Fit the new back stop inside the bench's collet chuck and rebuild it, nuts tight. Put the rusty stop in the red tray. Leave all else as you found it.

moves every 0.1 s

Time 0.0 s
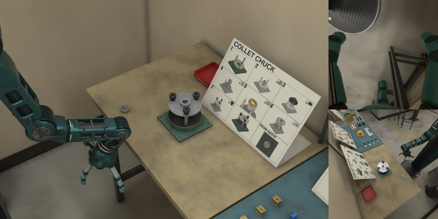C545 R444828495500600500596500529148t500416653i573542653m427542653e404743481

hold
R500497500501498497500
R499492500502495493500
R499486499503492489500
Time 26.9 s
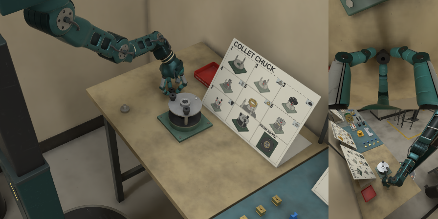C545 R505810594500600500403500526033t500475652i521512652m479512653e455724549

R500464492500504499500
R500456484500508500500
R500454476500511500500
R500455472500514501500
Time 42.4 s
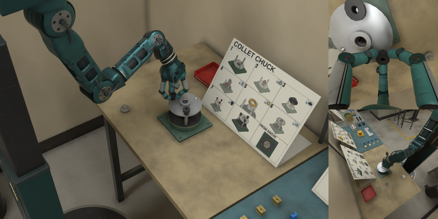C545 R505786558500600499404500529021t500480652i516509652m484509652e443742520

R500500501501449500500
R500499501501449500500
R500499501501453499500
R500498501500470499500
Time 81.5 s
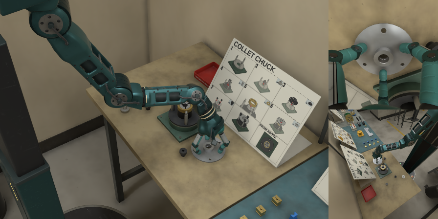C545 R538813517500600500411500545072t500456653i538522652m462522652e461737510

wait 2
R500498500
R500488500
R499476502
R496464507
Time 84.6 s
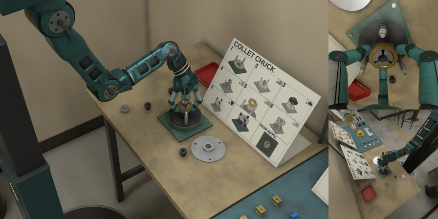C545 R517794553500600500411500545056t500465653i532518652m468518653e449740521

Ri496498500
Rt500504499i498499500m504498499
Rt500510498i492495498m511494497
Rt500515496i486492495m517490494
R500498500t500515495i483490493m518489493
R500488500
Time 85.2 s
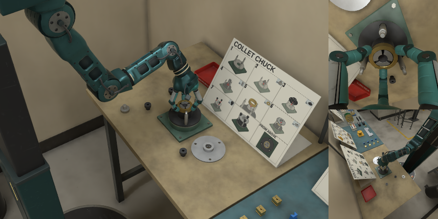C545 R517793552500600500411500545052t500467653i529517652m470518652e449740521

R499476502i484491494
R493467509
R485467519
R476480531
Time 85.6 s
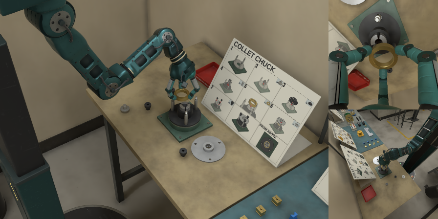C545 R514782556500600500411500545052t500467653i529517652m470518652e449739523

R469495540
R466504544
R466508544
R468517541
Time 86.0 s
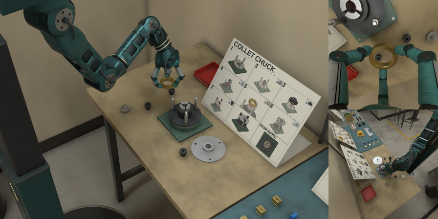C545 R500782573500600500411500545052t500467653i529517652m470518652e445738530

R471526537
R473533533
R475537531
R479540528
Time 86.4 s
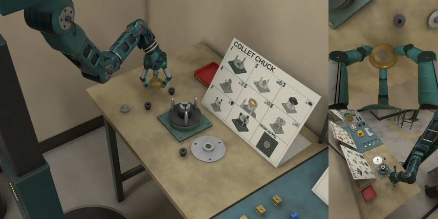C545 R489795588500600499411500545052t500467653i529517652m470518652e442736537

R483541522
R490535512
R496526504
R500517500
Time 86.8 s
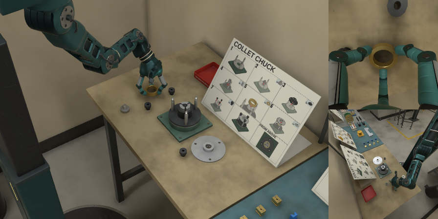C545 R484811594500600500411500545052t500467653i529517652m470518652e443732544

R500512499
R500506500
hold
hold
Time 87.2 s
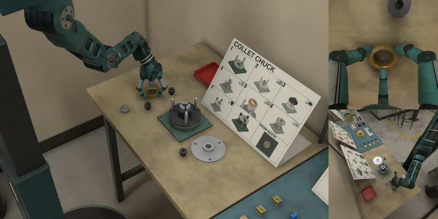C545 R484814594500600500411500545052t500467653i529517652m470518652e443731546

hold
Rt500510497i488494496m513492496
Rt500504499i496498499m505497499
Rt500499500i501500500m499500500
Rt500499500
Rt500498500i501501500m499501500
Rt500498500i502501500m498501500
Rt500494500i505503500m495503500
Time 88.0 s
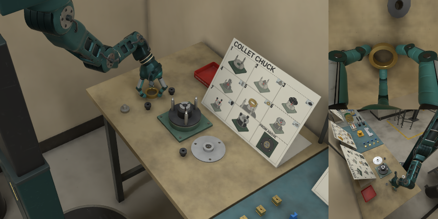C545 R484813594500600500411500545057t500464653i531518652m468519653e443731546

Rt500494500i505503500m495503500
Rm497502500
hold
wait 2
R501499500
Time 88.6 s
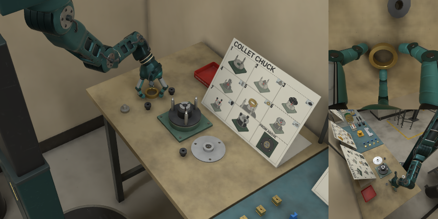C545 R484813594500600500411500545068t500458653i536521652m463521653e443731546

R500493500
R500484500
R500475500
R500469500
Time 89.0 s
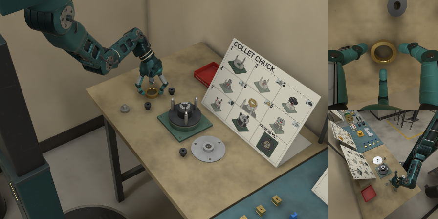C545 R484809594500600500411500545068t500458653i536521652m463521653e442733543

R500472499
R500480500
R500490500
hold
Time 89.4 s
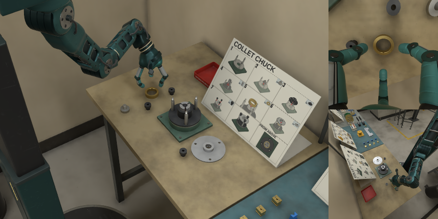C545 R484798594500600500411500545068t500458653i536521652m463521653e442734542

hold
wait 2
Rt500494501i505503501m495503501
Rt500480503i517510503m483510503
Rt500471502i529517502m472516502
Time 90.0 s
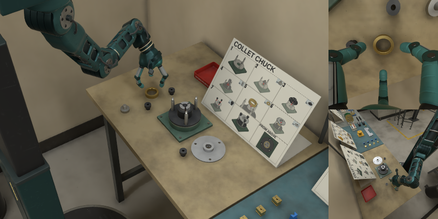C545 R484798594500600500411500545082t500450655i542524654m457525654e442734542

Rt500468498i530517498m470517498
Rt500479497i520512496
Rt500486497i510506497m490506497
hold
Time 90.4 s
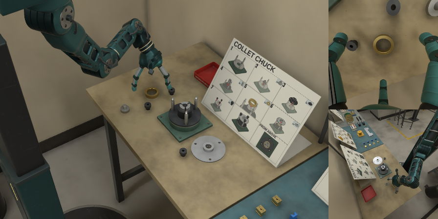C545 R484798594500600500411500545148t500418653i572541652m429541653e442734542

hold
Rt500501500
R502498498t500510500i496498500m503498500
R506494492t500514500i491495500m508495500
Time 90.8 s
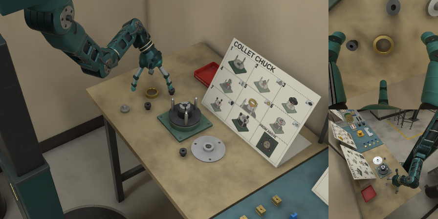C545 R484798594500600500411500545148t500418653i572542652m428541653e442734542

R512489484t500512500i489494500m510494500
R518484477t500508500i490494500m509495500
R522480472t500505500i490494500m509495500
R524479469t500504500i489494500m510495500
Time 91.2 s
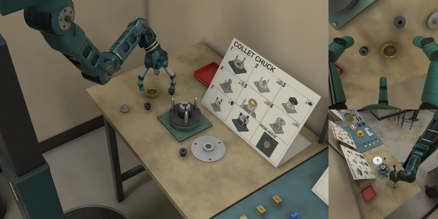C545 R491792585500600500411500545120t500432653i559534652m440535653e443737535

R525481467t500504500i489494500m510494500
R526485466t500506500i489494500m509495500
R527490465t500508500i489494500m510494500
R528494465t500508500i490494500m510494500
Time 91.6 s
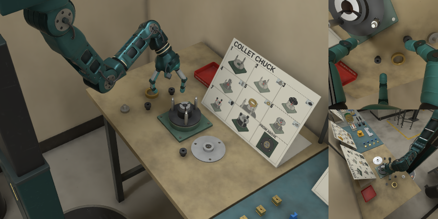C545 R500786573500600500411500545100t500437653i547527652m451529653e445739528

R528497465t500508500i490494495m510494499
R527500465t500508500i490494491m510494494
R525502468t500509500i490494486m510494489
R520504475t500510499i496498494m511494486
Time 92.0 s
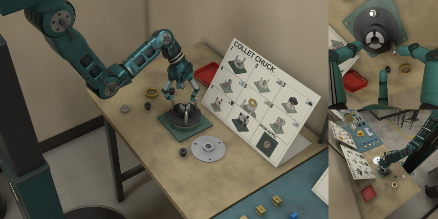C545 R512785559499600500411499545072t500448653i534519646m464521649e448739523

R514505483t500512493i496498493m504498493
R506503491t500512488m503498494
Rt500512486
R500500500t500507496i497498498m504498496
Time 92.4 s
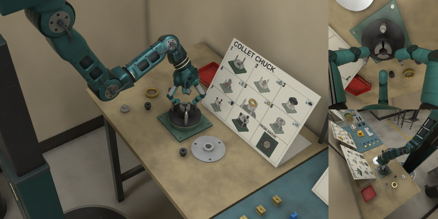C545 R517786552500600500411500545050t500465641i528516637m472516637e449740521

Rt500496505i500500499m500500499
Rt500498501i500500501
R500504500t500502495i500500501m500500501
R500514501t500505495i495497498m505497498
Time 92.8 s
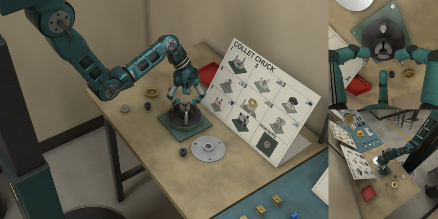C545 R517787552500600500411500545048t500466641i527516637m473516636e449740521

R500522501t500502497i500500499m500500501
R500524501t500501498i501501500
R499521500m497502501
R499516500
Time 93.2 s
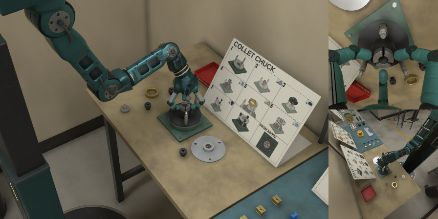C545 R517795553500600500411500545045t500468637i527515636m474515637e449740521

R500510500
R500505500
R500502500
hold
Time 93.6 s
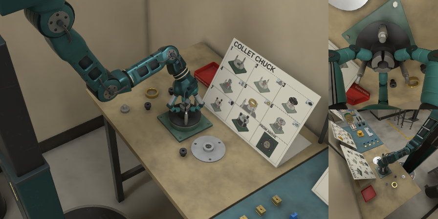C545 R517798553500600500411500545046t500469636i527516636m473516636e449740521

hold
Rt500503501i497498501m503498501
Rt500504500
Rt500504500i496498500m504498500
Rt500505500i496498500m504498500
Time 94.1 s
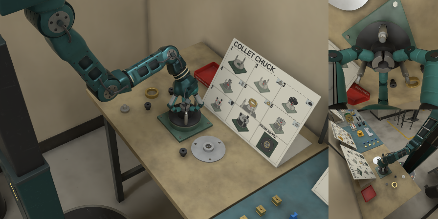C545 R517798553500600500411500545039t500473636i524514636m476514636e449740521

Ri496498500m504498500
Rt500498500i496498500m504498500
Rt500500499i497498499m503498499
Rt500509494i487492491m514492491
Rt500518489i478487482m523487482
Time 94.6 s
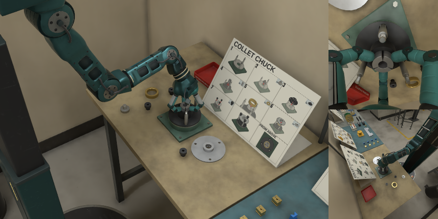C545 R517799553500600500411500545033t500474635i521512635m479512635e449740521

Rt500520487i475485478m525485478
Ri475486479
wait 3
R500498500
R500495500
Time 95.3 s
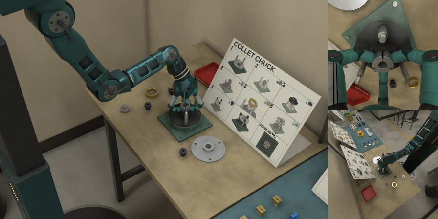C545 R517799553500600500411500545033t500475635i521512635m479512635e449740521

R500492500
R500489500
R501487500i475486478
R500487500
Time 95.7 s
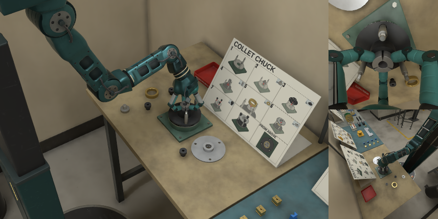C545 R517797553499600500411500545032t500475636i521512636m479512636e449740520

Ri475486478
hold
Ri475486478
R499499500i475486478
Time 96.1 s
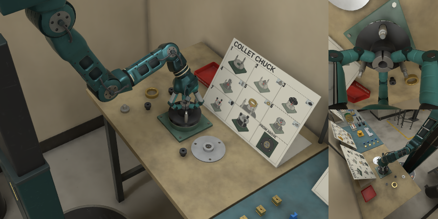C545 R517795553500600500411500545032t500475636i521512636m479512636e449740521

Ri475486478
Ri475486478
Ri475486478
Ri475486478
Ri475486478
Ri475486478
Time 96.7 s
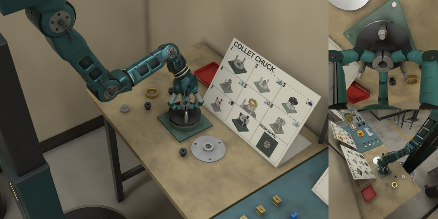C545 R517796553500600500411500545032t500475636i521512636m479512636e448740520

Ri475486478
R500493499i475486478
R499486499i475486478
R499479499i475486478
R499475500i475486478m526486478
